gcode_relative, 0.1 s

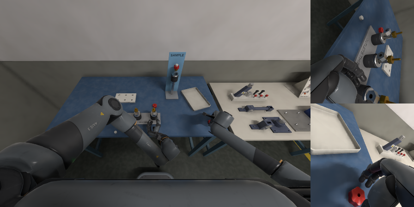R 485 -407 30, 0 0 -100, 79 -62 0, 54, tips 16 12 123, 27 82 124, 6 82 124, -13 40 67. L 454 10 92, 100 0 -1, 0 -73 69, 39, tips 17 -19 123, 26 -75 125, 6 -75 124, -13 -40 67. Base. Head 0 52. Camera 126 0 696, 62 0 -79, 0 -100 0

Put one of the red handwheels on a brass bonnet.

T1 G91 G1 X0.5 Y0.3 Z-3.4 A0.0 B0.1 C0.1 S54.5
T2 G91 G1 X0.0 Y0.0 Z0.0 A0.0 B0.0 C0.0 S39.3
